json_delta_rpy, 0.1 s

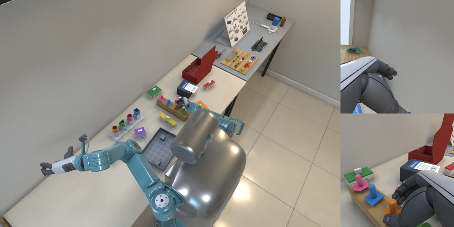R 467 -455 92, 61 25 -75, 37 -93 0, 32, tips 16 23 125, 21 70 125, 4 70 125. L 478 379 543, 84 -14 -53, -17 -99 0, 96, tips 15 12 123, 21 -106 124, 4 -106 125. Base. Camera -112 453 1381, 35 -50 -79, -79 -61 3

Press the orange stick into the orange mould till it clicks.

{"right": {"grip": 0.32, "thumb": {"thumb_x": 0.0, "thumb_y": 2.2, "thumb_z": 0.2}, "middle": {"middle_x": 0.0, "middle_y": -1.0, "middle_z": 0.0}}}
